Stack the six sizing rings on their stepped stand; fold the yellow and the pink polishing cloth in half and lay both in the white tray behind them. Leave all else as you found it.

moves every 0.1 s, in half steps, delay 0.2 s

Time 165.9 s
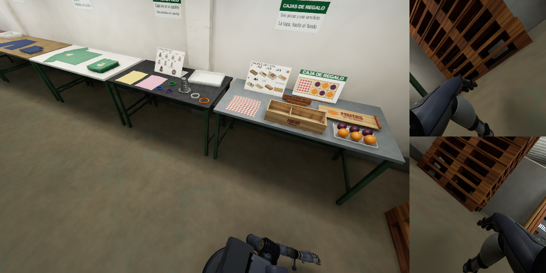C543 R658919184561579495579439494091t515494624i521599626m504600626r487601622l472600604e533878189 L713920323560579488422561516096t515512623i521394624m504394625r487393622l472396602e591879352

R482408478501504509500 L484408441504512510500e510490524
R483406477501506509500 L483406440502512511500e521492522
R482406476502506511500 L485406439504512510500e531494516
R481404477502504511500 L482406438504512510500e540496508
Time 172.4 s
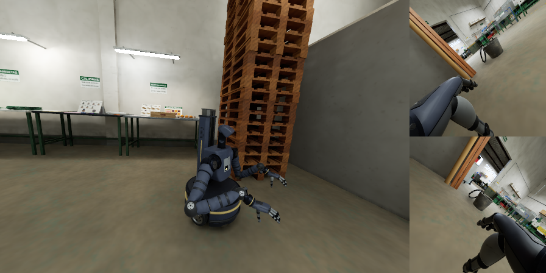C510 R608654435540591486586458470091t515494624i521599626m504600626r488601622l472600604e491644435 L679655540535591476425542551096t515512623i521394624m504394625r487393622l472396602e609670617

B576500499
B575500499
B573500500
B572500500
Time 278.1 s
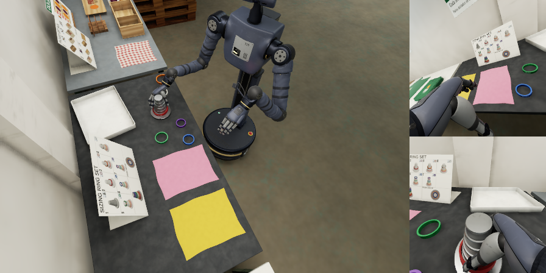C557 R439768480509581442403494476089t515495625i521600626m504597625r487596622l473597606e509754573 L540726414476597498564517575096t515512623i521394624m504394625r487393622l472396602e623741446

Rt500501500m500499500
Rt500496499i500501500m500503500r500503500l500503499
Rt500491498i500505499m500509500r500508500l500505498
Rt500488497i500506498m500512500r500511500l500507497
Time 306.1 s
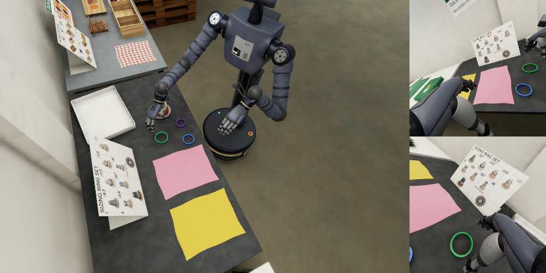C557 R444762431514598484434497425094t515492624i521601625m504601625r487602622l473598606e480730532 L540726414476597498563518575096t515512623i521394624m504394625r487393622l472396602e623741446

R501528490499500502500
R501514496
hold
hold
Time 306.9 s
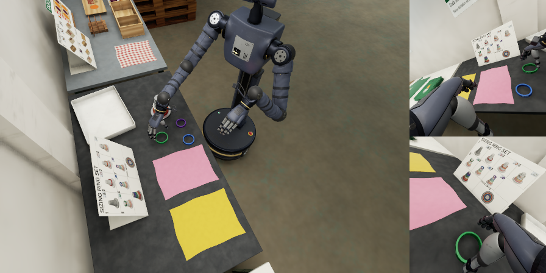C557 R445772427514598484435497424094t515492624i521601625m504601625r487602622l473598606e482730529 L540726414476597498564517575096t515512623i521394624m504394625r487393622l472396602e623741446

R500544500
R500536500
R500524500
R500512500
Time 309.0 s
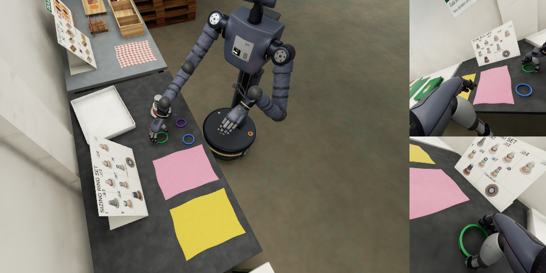C557 R445783428514598484435497424075t515503625i521593626m504593625r487589622l473590609e484731528 L540726414476597498564517575096t515512623i521394624m504394625r487393622l472396602e623741446

R496418528
R495416544
R494412553
R494414555e467494546
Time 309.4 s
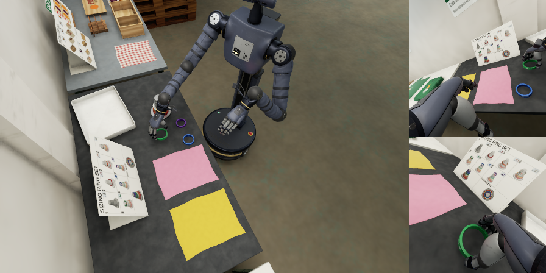C557 R444771432513598484435496424075t515503625i521593626m504593625r487589622l473590609e480732535 L540727414476597498564517575096t515512623i521394624m504394625r487393622l472396602e623741446

R493416556
R493420563
R493430571
R492442581
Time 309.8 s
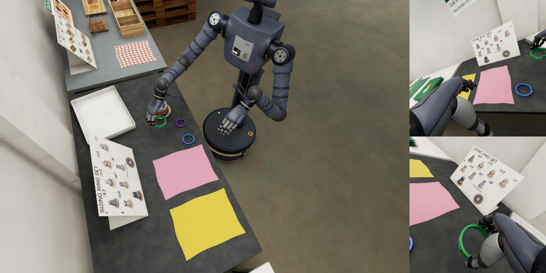C557 R443755442513598484435496424075t515503625i521593626m504593625r487589622l473590609e475732542 L540727414476597498564517575096t515512623i521394624m504394625r487393622l472396602e623741446

R490460591
R488478599
R487492601
R489500597
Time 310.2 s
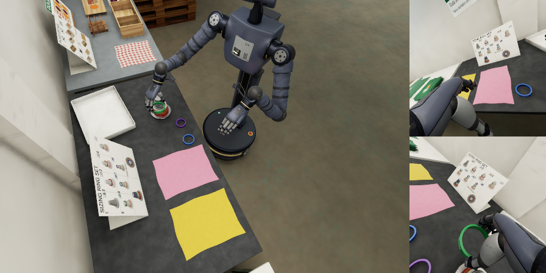C557 R442742459513598484435496424075t515503625i521593626m504593625r487589622l473590609e471731555 L540726414476597498564517575096t515512623i521394624m504394625r487393622l472396602e623741446

R491508577
R493512550
R496512526
R499508510503500499500
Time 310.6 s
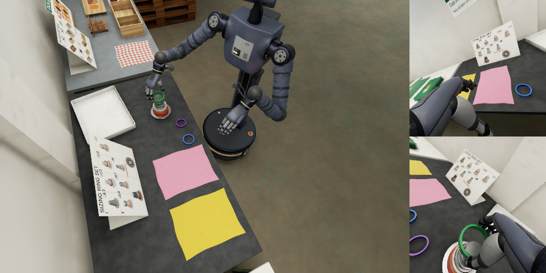C557 R439742479513598484435496424075t515503625i521593626m504593625r487589622l473590609e471732575 L540726415476597498564517575096t515512623i521394624m504394625r487393622l472396602e623741446

hold
hold
hold
R501520503
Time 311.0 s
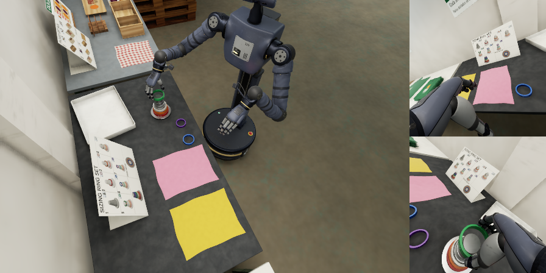C557 R439743481514598485435497424075t515503625i521593626m504593625r487589622l473590609e471732576 L540726414476597498564517575096t515512623i521394624m504394625r487393622l472396602e623741446

R501542504
R501560503
R500564500
R500552500
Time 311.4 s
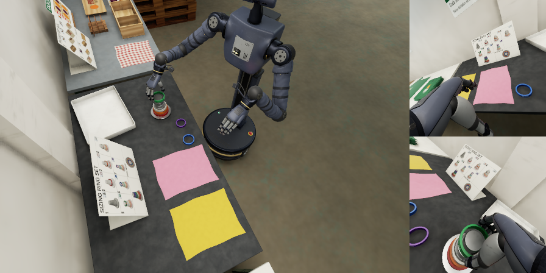C557 R439751482514598485435498424075t515503625i521593626m504593625r487589622l473590609e473734578 L540726414476597498564517575096t515512623i521394624m504394625r487393622l472396602e623741446

R502536501
R502526501
R502526501
R501520503
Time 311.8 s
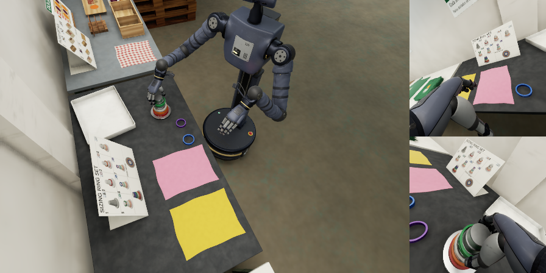C557 R439760482514598485435497424075t515503625i521594626m504593625r487589622l473590609e476736580 L540726414476597498564517575096t515512623i521394624m504394625r487393622l472396602e623741446

R501514503
hold
R502504501
hold
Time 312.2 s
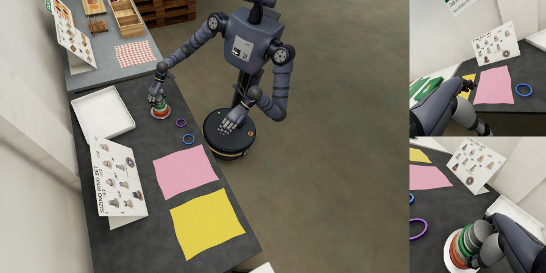C557 R439763482514598484435497424075t515503625i521594626m504593625r487589622l473590609e477737580 L540727414476597498564517575096t515512623i521394624m504394625r487393622l472396602e623741446

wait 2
Rt501507500i499494500m500497500
Rt500499500i500499500m500499500l500501500
Rt500498500i500501500m500501500r500502500
R499500502t500497500i500503500m500503500r500503500l500503499
Rt500497500m500504500r500505500l500504499
Rt500495500i500502501m500506500r500509500l500508497
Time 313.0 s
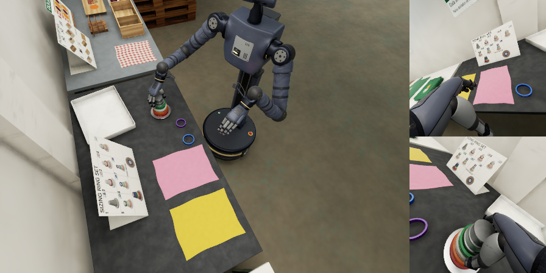C557 R439763482514598485435497424079t515501625i521596625m503594625r487590622l473590609e477737580 L540727414476597498564517575096t515512623i521394624m504394625r487393622l472396602e623741446

Rt500495500i500503500r500509500l499508497
Rt500495500l499507497
hold
hold
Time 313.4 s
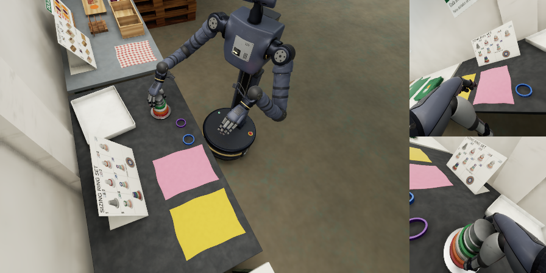C557 R439763482514598485435497424088t515497625i521599626m503600625r487598622l473596606e477737580 L540726414476597498564517575096t515512623i521394624m504394625r487393622l472396602e623741446

R500482500
R499454502
R497426501m501500500
R501410498
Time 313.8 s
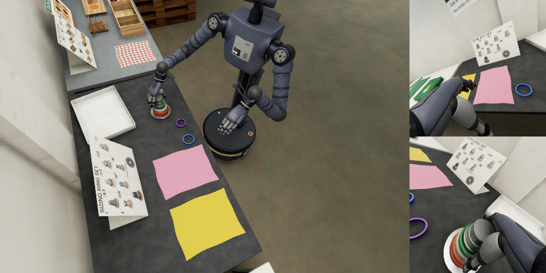C557 R439762482514598485435497424092t515494625i521600625m503601625r487601622l472600605e477737580 L540726414476597498564517575096t515512623i521394624m504394625r487393622l472396602e623741446

R516432482r500497499l500498501
R540480454t500504501i500497501m500498500
R556518434501498498500t500501500i500497500m500497500r500498500
R562532427t500502500i500498500m500499500
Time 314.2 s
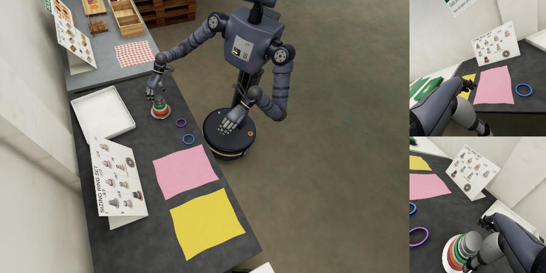C557 R440746481514598485435497424092t515494625i521600625m504601625r487600622l472600605e472733577 L540726414476597498564518575096t515512623i521394624m504394625r487393622l472396602e623741446

R562534429t500508501i500496500m500498500
R564534430t500499500i500501500m500499500
R564534430t500504501i500497501m500497500
R562534429497500501500t500497499i500502500m500499500
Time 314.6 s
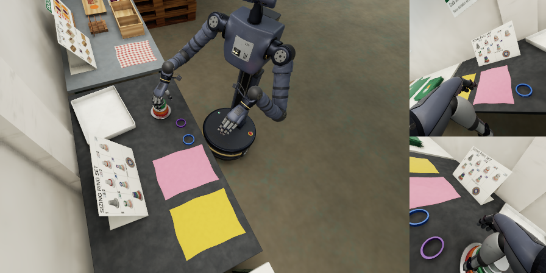C557 R452752466515598485436498423086t515497625i521597626m504599625r487598622l472598606e476737565 L540727414476597498563517575096t515512623i521394624m504394625r487393622l472396602e623741446

R562534429t500502500i500498500m500499500
R563534432t500507501i500496500m500498500
R561534431t500513501i500492500m500496500
R562534429t500510501i500495500m500497500e525498447
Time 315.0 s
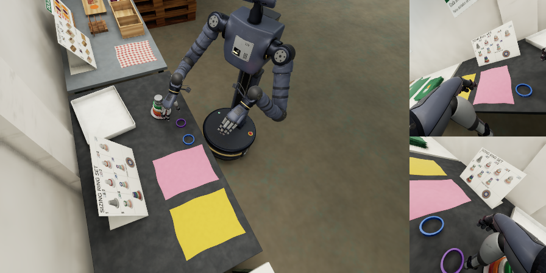C557 R466759451514598484436497424083t515499625i521596626m504597625r487598622l472598606e484741553 L540726414476597498564517575096t515512623i521394624m504394625r487393622l472396602e623741446

R564534430t500492498i500505499m500503500e501484450
R561534431i500508499e501480448
R552530441e517488451
R539522456m500501500e522496463
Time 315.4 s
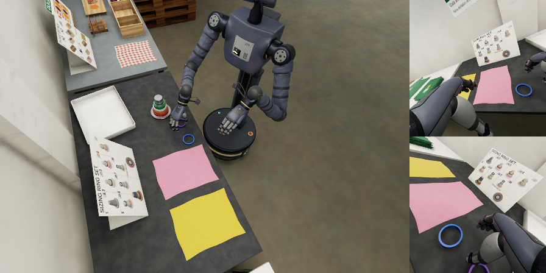C557 R479766436514598485436497424070t515508626i521591626m504594625r487598622l472598606e488741541 L540726414476597498563518575096t515512623i521394624m504394625r487393622l472396602e623741446

R525514474
R512506487
R504500495
hold
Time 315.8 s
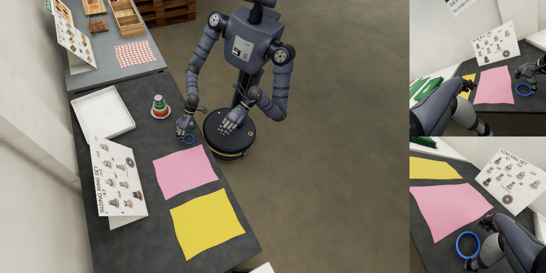C557 R488772426514598484436497424086t515497625i521597625m504598625r487598622l472598606e492739532 L540727414476597498563517575096t515512623i521394624m504394625r487393622l472396602e623741446

R500500500
hold
hold
R499516502
R499534502
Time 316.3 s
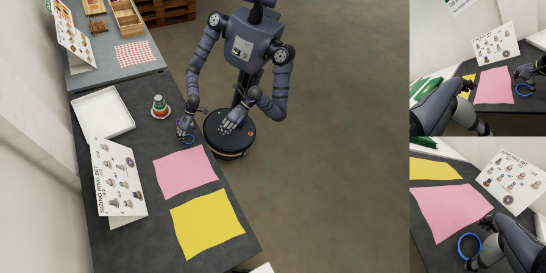C557 R488772425514598484436497424086t515497625i521597625m504598625r487598622l472598606e492739532 L540726414476597498564517575096t515512623i521394624m504394625r487393622l472396602e623741446

R500544500
R500544500
R500538500
R500526500
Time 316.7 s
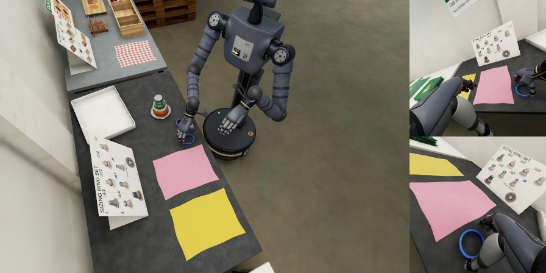C557 R488779425514598484436497424086t515497625i521597625m504598625r487598622l472598606e494740533 L540726414476597498564517575096t515512623i521394624m504394625r487393622l472396602e623741446

R500512500
hold
hold
Rt500504500i500495500m500496500r500497500l500497501
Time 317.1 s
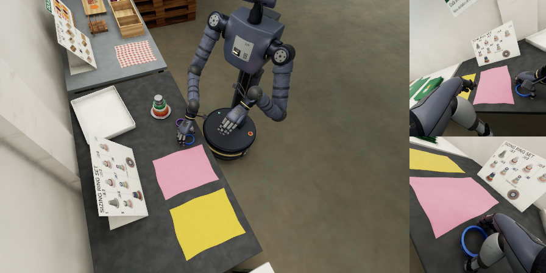C557 R488784425514598484436497424086t515497625i521597625m504598625r487598622l472598606e495741533 L540726414476597498564517575096t515512623i521394624m504394625r487393622l472396602e623741446

Rt500511500i500487500m500488500r500489500l500491504
Rt500511500i500487500r500489500
Rt500510500i500495500m500489500r500489500l500490502
Rt500498500i500501500m500495500r500496500
Rt500502500i500497500m500499500r500495500l500495500
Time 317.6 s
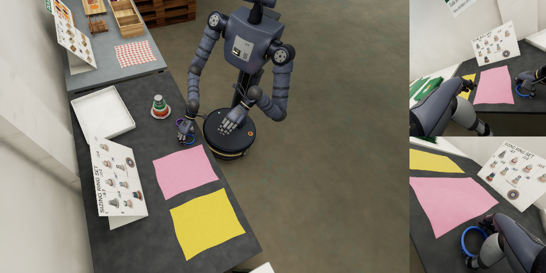C557 R488783425514598484436497424069t515504624i521588625m504588625r487588622l472590609e495741533 L540726414476597498564517575096t515512623i521394624m504394625r487393622l472396602e623741446

Rt500509500i500493500m500498500
Rt501518499i500490500m500497499
Rt501520499i500490500m500496499
Ri499488500m500494499r500498500l500499500
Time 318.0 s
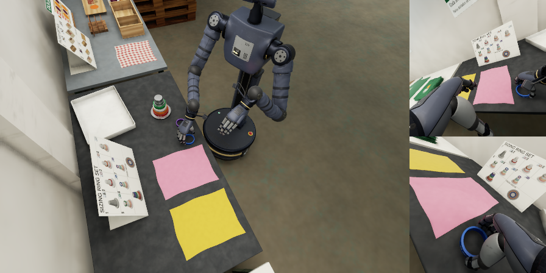C557 R488783425514598484436497424068t515504624i521588625m504587625r487582622l472584609e495741533 L540726414476597498564517575096t515512623i521394624m504394625r487393622l472396602e623741446

hold
Rm500493500
hold
R500496500
R497472503
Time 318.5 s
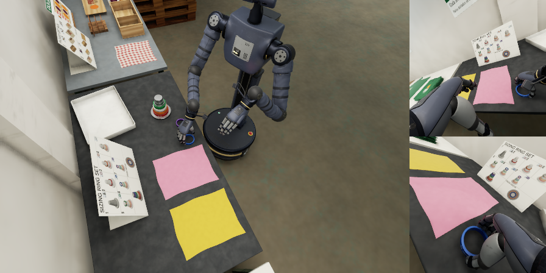C557 R488783425514598484436497424067t515506624i521588625m504587625r487582622l472583609e495741533 L540726414476597498564517575096t515512623i521394624m504394625r487393622l472396602e623741446

R491444510
R478428524
R467424538
R461424544e455486530
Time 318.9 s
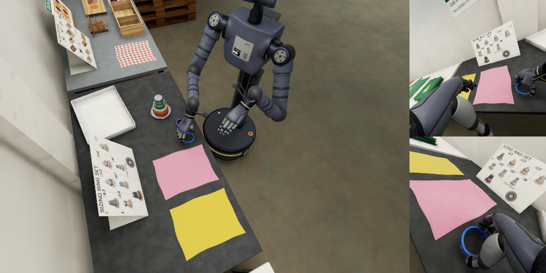C557 R488778426514598484436497424067t515506624i521588625m504587625r487581622l472583609e494741534 L540727414476597498564517575096t515512623i521394624m504394625r487393622l472396602e623741446

R460424546
R458426548
R457428550
R452434552
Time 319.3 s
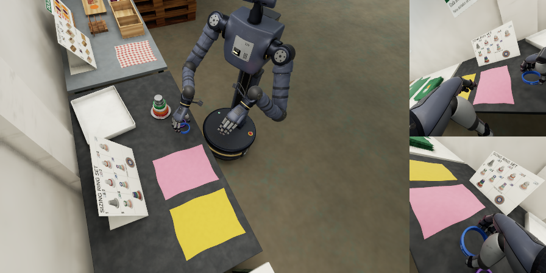C557 R480762435514598484435496424067t515506624i521588625m504587625r487581622l472583609e485738540 L540726414476597498564517575096t515512623i521394624m504394625r487393622l472396602e623741446

R449440555
R446450561
R442460566
R441474570
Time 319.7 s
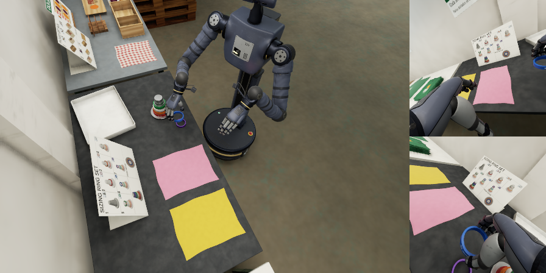C557 R470748446514598484436497424067t515506624i521588625m504587625r487581622l472583609e477735547 L540726414476597498564517575096t515512623i521394624m504394625r487393622l472396602e623741446

R438482571
R436492572e475480574
R436498572
R438502573
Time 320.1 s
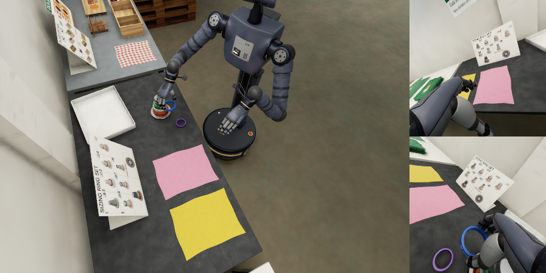C557 R456741463514598484436497424067t515506624i521588625m504587625r487581622l472583609e469731563 L540726414476597498564517575096t515512623i521394624m504394625r487393622l472396602e623741446

R439504569t500518499
R452508554
R468510536
R484510518
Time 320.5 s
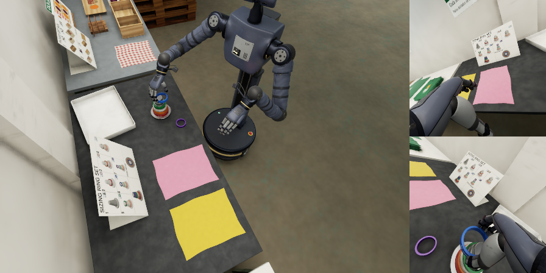C557 R442741477514598484436497424067t515506624i521588625m504587625r487581622l472583609e467727577 L540726414476597498564517575096t515512623i521394624m504394625r487393622l472396602e623741447

R493504508
hold
hold
hold
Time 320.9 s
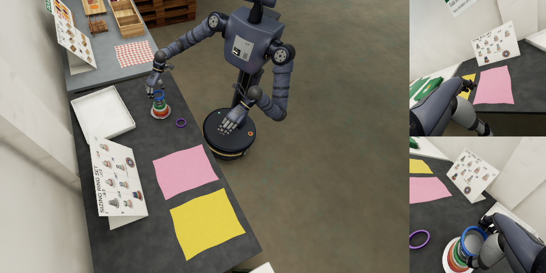C557 R439743481514598484436497424067t515506624i521588625m504587625r487581622l472583609e467726580 L540726414476597498564517575096t515512623i521394624m504394625r487393622l472396602e623741446

R498524499
R497546501502502501500
R499550502
R499538502
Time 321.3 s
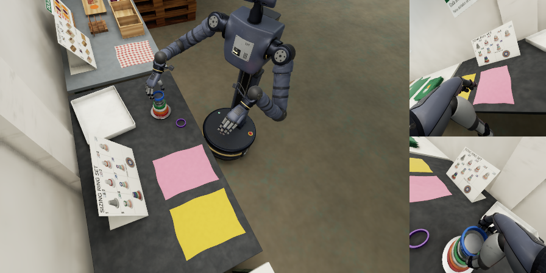C557 R439746481514598484435497424067t515506624i521588625m504587625r487581622l472583609e467727580 L540726414476597498564517575096t515512623i521394624m504394625r487393622l472396602e623741446

R500532500
R500528500
R502524501
R500514500
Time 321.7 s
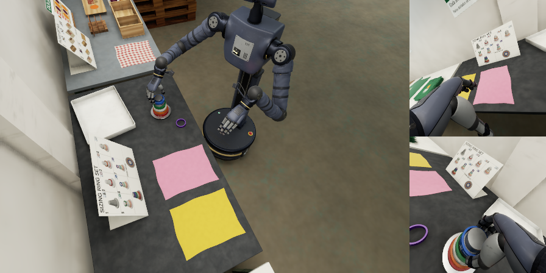C557 R439754481514598485435497424067t515506624i521588625m504587626r487581622l472583609e470729582 L540726414476597498564517575096t515512623i521394624m504394625r487393622l472396602e623741446

R499508502
hold
hold
hold
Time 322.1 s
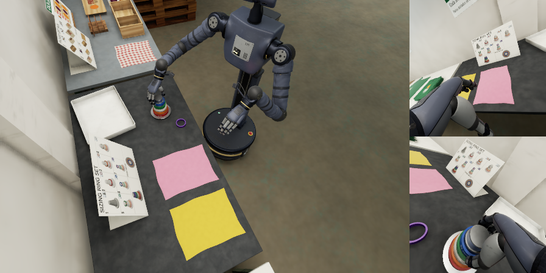C557 R439757481514598485435497424067t515506624i521588625m504587626r487581622l472583609e471731582 L540726414476597498564517575096t515512623i521394624m504394625r487393622l472396602e623741446

Rt500509500i500494500m500497500
Rt499500500i500499500m500499500
Rt500498500i500502500m500501500r500502500l500502500
Rt500497500i500503500m500503500r500503500l500503500
Rt500496500i500504500m500504500r500505500
Rt500493500i500507500m500508500r500512500l500508499
Ri500505500r500514500l501510498
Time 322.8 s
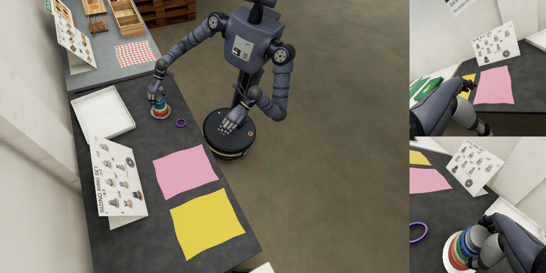C557 R439757481514598485435497424071t515504624i521590625m504589626r487582622l472585609e471730582 L540727414476597498564517575096t515512623i521394624m504394625r487393622l472396602e623741446

hold
Rt500499500l500505498
hold
R500484500
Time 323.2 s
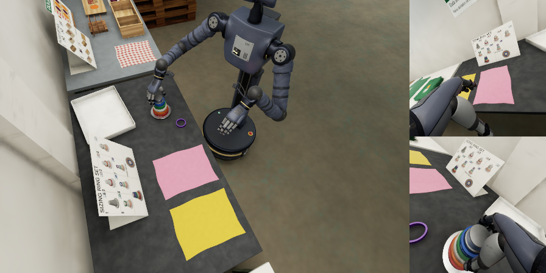C557 R439757482514598485435497424085t515497624i521596625m504597626r487597622l473595607e471730582 L540726414476597498564517575096t515512623i521394624m504394625r487393622l472396602e623741446

R497454501
R505430497t500502500i500499500r500497500l500498501
R521422488t500508501i500496501m500499500
R542440471t500502500i500498500m500500499
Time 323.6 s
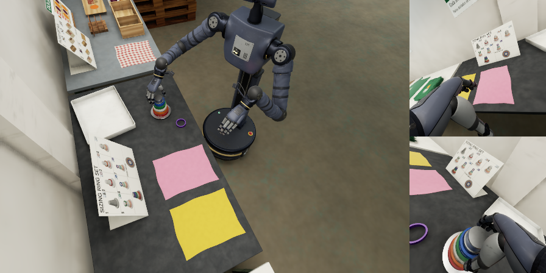C557 R438753482514598485435497424085t515497624i521596625m504597626r487597622l472597606e470729582 L540726414476597498564517575096t515512623i521394624m504394625r487393622l472396602e623741446

R565468453t500508501i500495501m500498500
R580492445t500499500i500500499m500497500
R583502442t500503500i500499500m500498500
R580514445498498499500t501508500i500497500m500497500
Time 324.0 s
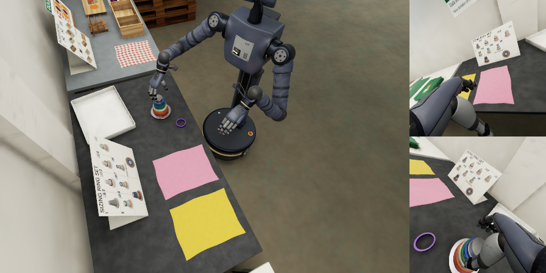C557 R447741476514598485435497424078t515501625i521593626m504596625r487594622l472595607e468728575 L540726414476597498564517575096t515512623i521394624m504394625r487393622l472396602e623741446

R574534450t500498499i500501500m500499500
R564556457
R551576465
R537588476
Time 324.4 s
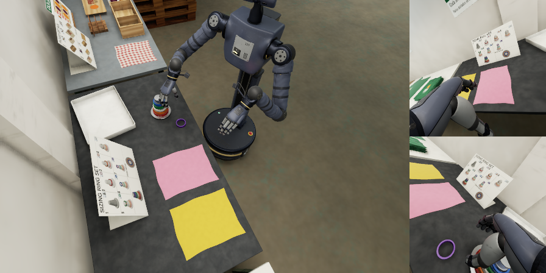C557 R464744464514598484435497424070t515507625i521591626m504593625r487594622l472595607e473734564 L540726414476597498564517575096t515512623i521394624m504394625r487393622l472396602e623741446

R529594482
R521584486
R516562490
R510536495
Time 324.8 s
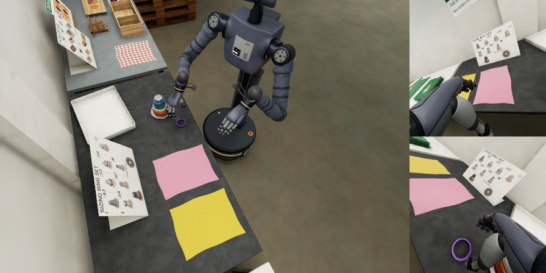C557 R472762458514598484436497424077t515501624i521593625m504593625r487594622l472595607e481741562 L540726414476597498564517575096t515512623i521394624m504394625r487393622l472396602e623741446

R504518499
R502508501
hold
R500500500
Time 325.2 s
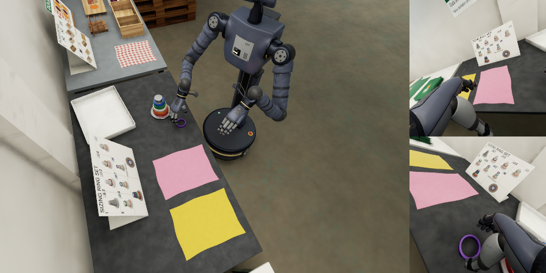C557 R475771457514598484436497424077t515501624i521593625m504593625r487594622l472595607e485743563 L540726414476597498564517575096t515512623i521394624m504394625r487393622l472396602e623741446

hold
hold
R500516500
R500534500e502504507
R500544500
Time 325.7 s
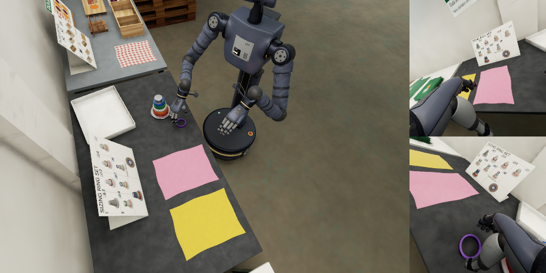C557 R475772457514598484436497424077t515501624i521593625m504593625r487594622l472595607e485743563 L540726414476597498564517575096t515512623i521394624m504394625r487393622l472396602e623741446

R497542501
R500536500
R500526500
R502512501499500502500
